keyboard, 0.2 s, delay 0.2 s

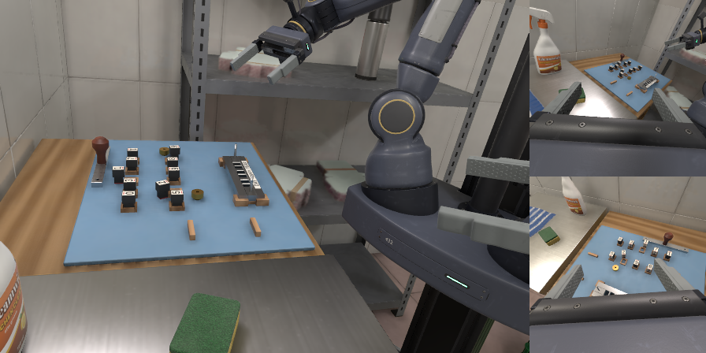R -4 147 830, -63 55 -55, -67 -2 74, 110. L 223 154 348, -79 18 59, 57 -15 81, 110. Base. Camera 416, 5 42 91, 99 -12 0

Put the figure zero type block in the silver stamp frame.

R> a31 f15 s26 i10 q7 l3 x40
